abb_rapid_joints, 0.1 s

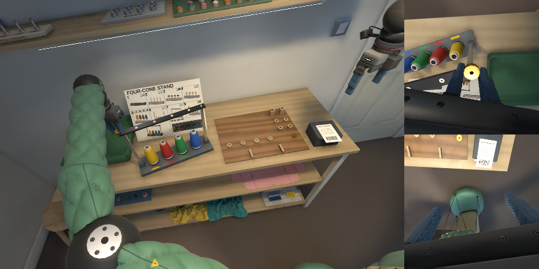R joints 148 49 -119 118 -51 90 -120, 579 -211 424, 0 0 -100, 0 -100 0, 110. L joints 122 48 -125 58 113 -92 152, 918 624 314, 0 0 -100, 53 85 0, 25. Torso joints 574. Base. Camera 270 464 855, 64 -19 -75, -39 -91 -11
T_ROB_R: MoveAbsJ [147.7,48.8,-119.2,118.1,-51.3,89.6,-120.5], vmax, fine, tool0;
T_ROB_R: g_MoveTo 110.0;
T_ROB_L: MoveAbsJ [122.2,48.1,-124.9,58.1,112.9,-92.3,151.9], vmax, fine, tool0;
T_ROB_L: g_MoveTo 25.3;
Set_torso [574.2];
Set_base [0.0,0.0,0.0];

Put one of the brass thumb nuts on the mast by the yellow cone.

T_ROB_L: MoveAbsJ [121.2,46.9,-124.4,56.5,113.1,-92.3,151.7], vmax, fine, tool0;
T_ROB_L: g_MoveTo 0.0;
